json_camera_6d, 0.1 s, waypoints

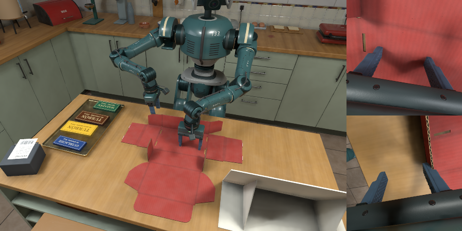R -91 -26 1172, 13 79 60, -23 61 -76, 68. L 79 139 1043, -1 78 62, -96 -17 21, 80. Base. Camera 778, 0 -78 -63
{"right": {"position": [-0.091, -0.026, 1.172], "rotation": [0.965, 0.040, -0.259, -0.228, 0.613, -0.757], "gripper": 0.068}, "left": {"position": [0.079, 0.139, 1.043], "rotation": [-0.267, 0.601, -0.753, -0.964, -0.171, 0.206], "gripper": 0.080}, "base": [0.000, 0.000, 0.000]}

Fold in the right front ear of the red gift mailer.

{"right": {"position": [-0.097, -0.015, 1.161], "rotation": [0.966, 0.093, -0.241, -0.247, 0.605, -0.757], "gripper": 0.068}, "left": {"position": [0.080, 0.148, 1.051], "rotation": [-0.262, 0.609, -0.748, -0.965, -0.176, 0.195], "gripper": 0.080}, "base": [0.000, 0.000, 0.000]}
